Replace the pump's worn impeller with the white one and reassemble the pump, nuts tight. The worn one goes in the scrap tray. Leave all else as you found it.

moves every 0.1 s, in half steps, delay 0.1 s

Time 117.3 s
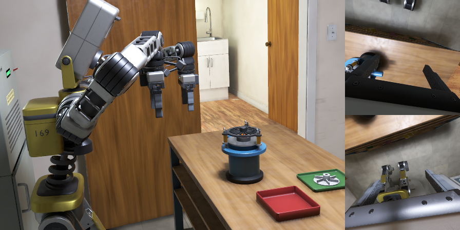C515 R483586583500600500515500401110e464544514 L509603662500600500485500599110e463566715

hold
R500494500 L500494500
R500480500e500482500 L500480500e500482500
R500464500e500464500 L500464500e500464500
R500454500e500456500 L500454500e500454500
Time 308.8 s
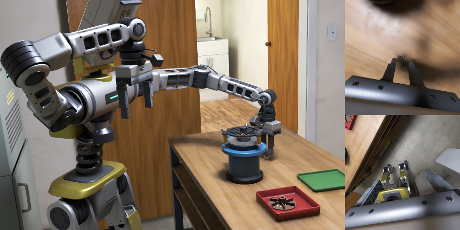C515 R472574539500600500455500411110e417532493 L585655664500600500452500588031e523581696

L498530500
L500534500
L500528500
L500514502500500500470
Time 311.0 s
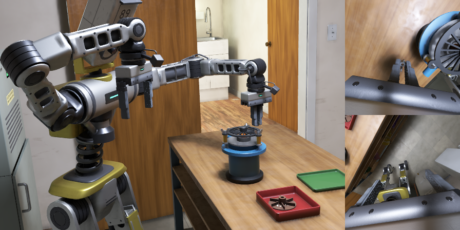C515 R472575538500600500455500411110e417532493 L572621651501600500418501443013e519571701

L447460446500404502500
L458478457500426500500
L472492472500452500500
L486500486500476500500
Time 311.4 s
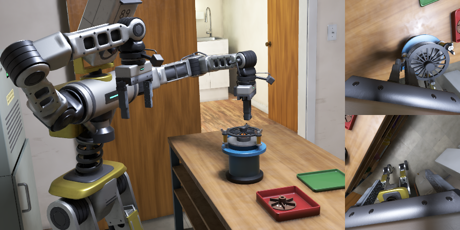C515 R472574538500600500455500411110e417532493 L562613641501600500466501406013e520569700

hold
hold
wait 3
L502500500
hold
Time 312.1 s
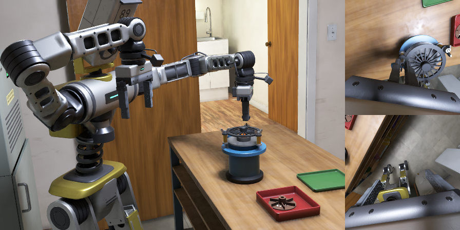C515 R472574539500600500455500411110e417532493 L561613640501600500472500404013e521569699

hold
hold
L500508500
L500514500500504502500
L500514502500522502500
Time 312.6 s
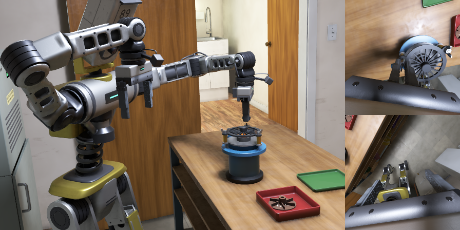C515 R472574539500600500455500411110e417532493 L561614640500600500472501404013e521570699

L500512500500546500500
L500510500498576500500e498496502
L500508500500600500500
L500504500500610500500
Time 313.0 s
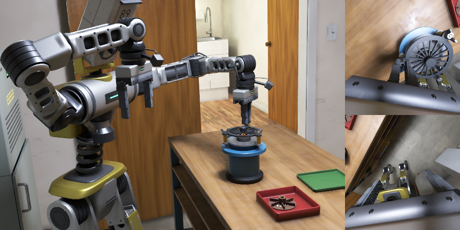C515 R472575538500600500455500411110e417532493 L561617640500600500434500425013e521570700

L500504500500612500500
L500504500500608500500
L498502500500604500500
L498502500500600500500
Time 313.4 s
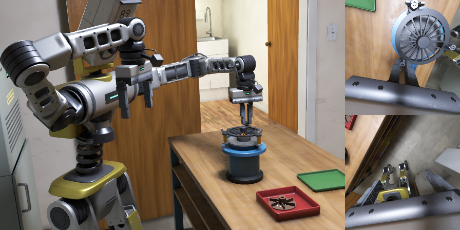C515 R472574539500600500455500411110e417532493 L561617640500600500400500496013e521571700

L498502500500590500500
L498502500500556500500
hold
hold
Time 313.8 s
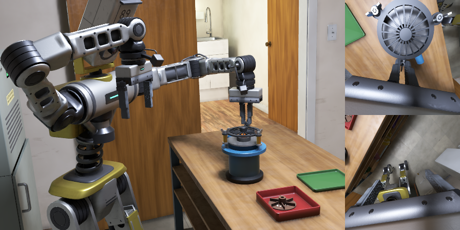C515 R472574539500600500455500411110e417532493 L561617640501600500412501547013e521571700

hold
L498502500500500502522
hold
hold
hold
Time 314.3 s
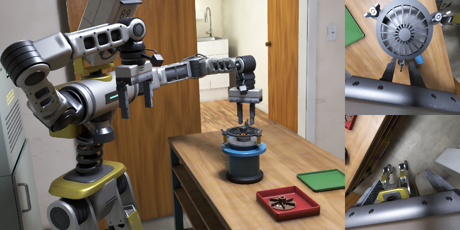C515 R472575539500600500455500411110e417532493 L561617640500600500412500547035e521571700

L498494502
L493484505e495490505
L486482498e498488502
L478490483
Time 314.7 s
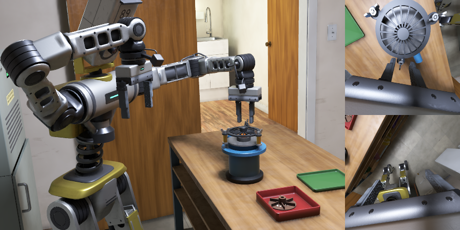C515 R472574539500600500455500411110e417532493 L560615641500600500412500547035e520570700

L475498480
L473500492
L473500506
L475500517
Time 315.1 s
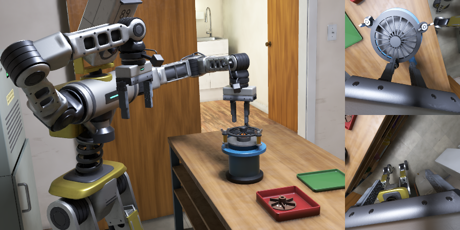C515 R472575538500600500455500411110e417532493 L555614638500600500412500547035e520570700

L482500526
L497500534
L512502538
L523502538
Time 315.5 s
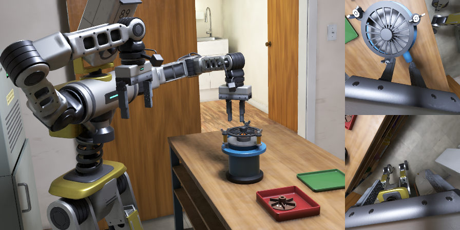C515 R472574538500600500455500411110e417532493 L552614643500600499412500547035e516570705

L528500528
L529500508
L529500492
L527500484
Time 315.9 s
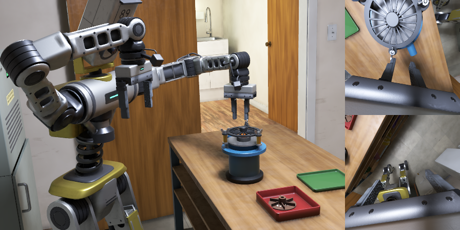C515 R472574539500600500455500411110e417532493 L558615648499600499412500547034e515571706

L518502474
L503502466
L488500462
L477500462
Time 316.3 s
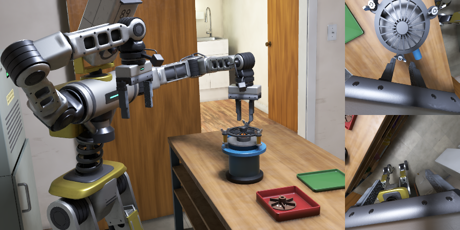C515 R472574539500600500455500411110e417532493 L560615643500600500411500546034e519571702

L472500472
L471500490500500500500
L471500506
L473500516
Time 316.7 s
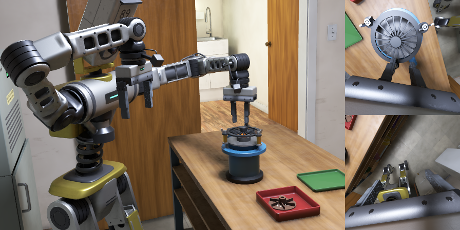C515 R472575538500600500455500411110e417532493 L555615638500600500412500547035e520570700

L482500526
L497500536
L512502540
L523502538
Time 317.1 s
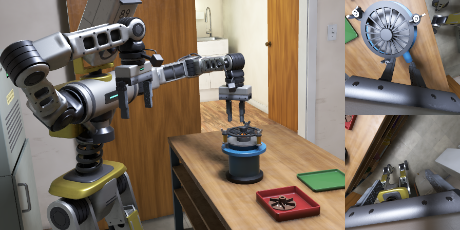C515 R472575538500600500455500411110e417532493 L552615643500600499412500547035e516571705

L528500528
L531500509
L529500492e515494484
L527500484e517488480
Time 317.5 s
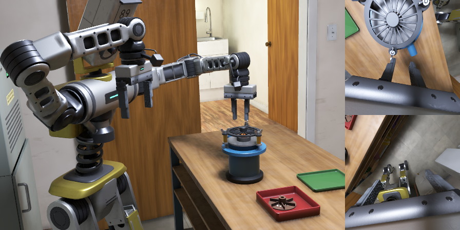C515 R472574539500600500455500411110e417532493 L558615648499600500412500547034e515571706

L518500476e517490480
L503500466e517498480
L488500462
L478500460
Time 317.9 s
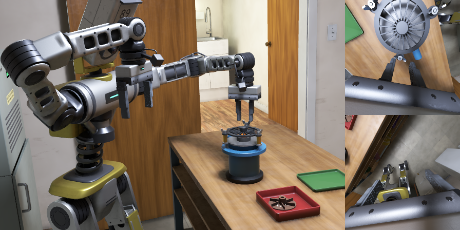C515 R472574539500600500455500411110e417532493 L560615643500600500411500546035e519570702

L472500472
L471500490
L473500508
L473500516
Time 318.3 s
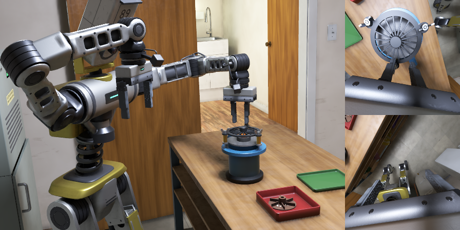C515 R472575538500600500455500411110e417532493 L555615638500600500412500547035e520570700

L482500526
L497500536
L512502538
L521502537
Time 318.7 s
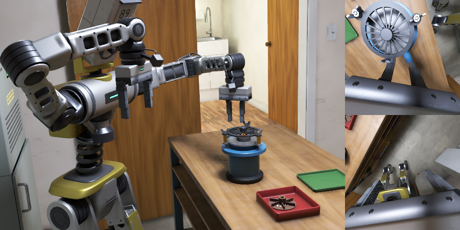C515 R472575538500600500455500411110e417532493 L552615644500600499412500547035e516571705

L526502528
L529500508
L529500492
L527500484
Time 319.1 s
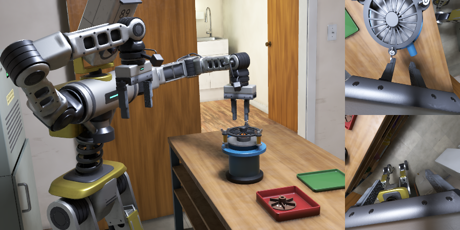C515 R472574539500600500455500411110e417532493 L558615648499600500412500547034e515571706

L518500476
L503500466
L488500462
L478500460
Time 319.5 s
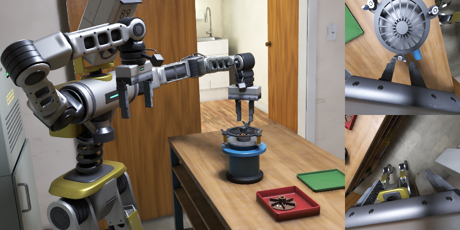C515 R472574539500600500455500411110e417532493 L560615643500600500411500546035e519571702

L472500472
L471500490
L473500508
L473500516
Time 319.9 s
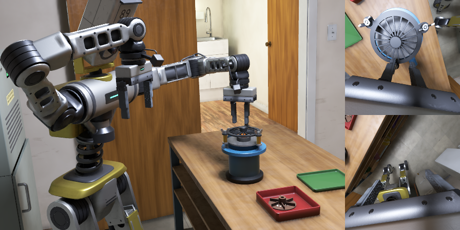C515 R472575538500600500455500411110e417532493 L555615638500600500412500547035e520571700

L482500526
L497500536
L512502540
L523502538
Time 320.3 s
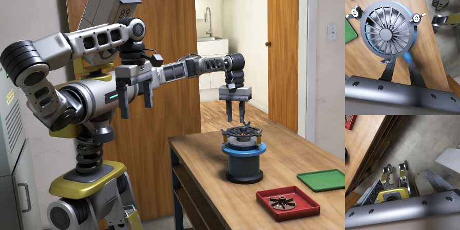C515 R472575538500600500455500411110e417532493 L552615643500600499412500547035e516571705

L528500527
L529500508
L525500498
hold
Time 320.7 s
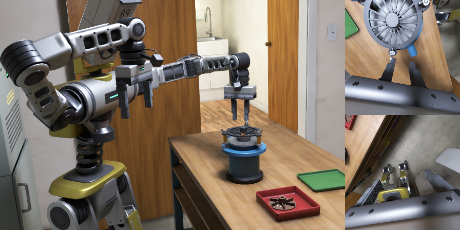C515 R472574539500600500455500411110e417532493 L557615648499600500412500547034e515572706

hold
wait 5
L498500498
hold
hold
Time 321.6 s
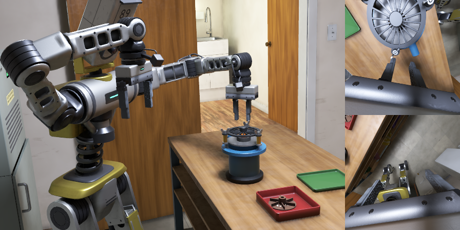C515 R472574539500600500455500411110e417532493 L559615648500600500411500547035e516571705

hold
L500490498e500492498
L500482498500494500496e503488496
L503482496500462500500
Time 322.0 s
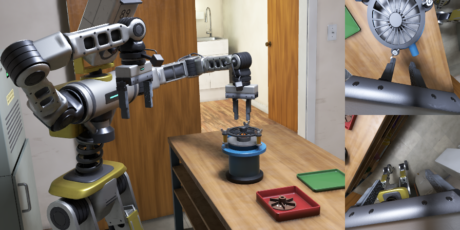C515 R472575539500600500455500411110e417532493 L558614647500600500411500546035e516571705

L503492494500426500500
L503496492500402500500
L503496490500390500500
L504496488500384500500
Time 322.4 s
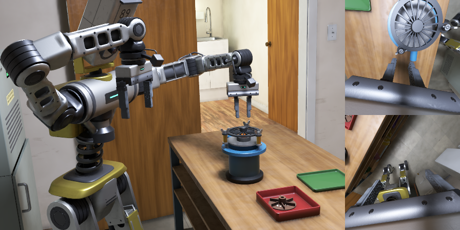C515 R472574539500600500455500411110e417532493 L559612646500600500400500490031e517570704

L504496488500384500500e505492493
L503496490500384500500
L503496490500384500500
L504498488500384500500
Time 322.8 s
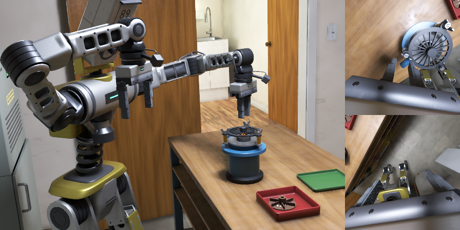C515 R472575538500600500455500411110e417532493 L560611644500600500443500418031e519569702

L504498488500384500500
L504498488500384500500
L504498488500392500500e505492493
L503500492500416500500
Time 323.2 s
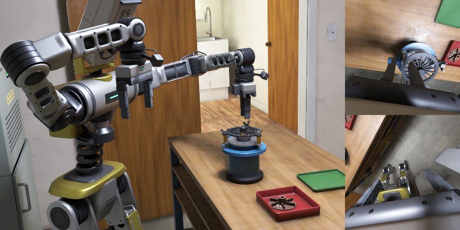C515 R472574539500600500455500411110e417532493 L561611641500600500525500403031e520569700

L501500494500444500500
L500500498500472500500
hold
hold
